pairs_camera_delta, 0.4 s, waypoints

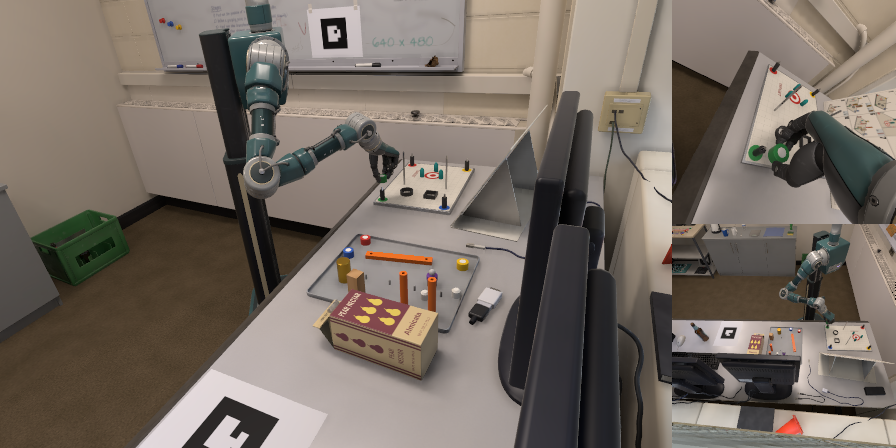R 151 -155 1420, 10 87 48, 68 -41 60, 22, tips 15 28 124, 24 65 126, 6 64 125, -10 43 56, -22 42 50. Base. Camera 1420, -10 -87 -49

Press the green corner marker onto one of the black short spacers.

position x=+1 y=+9 z=+27 rotation rx=+0.0 ry=-2.9 rz=-1.4 grip=-15 thumb thumb_x=+2 thumb_y=+16 thumb_z=-5 index index_x=-2 index_y=-10 index_z=-3 middle middle_x=+0 middle_y=-7 middle_z=-3 ring ring_x=+0 ring_y=+0 ring_z=+0 little little_x=+0 little_y=+0 little_z=+0 | base forward=+0 left=+0 turn_left=+0.0
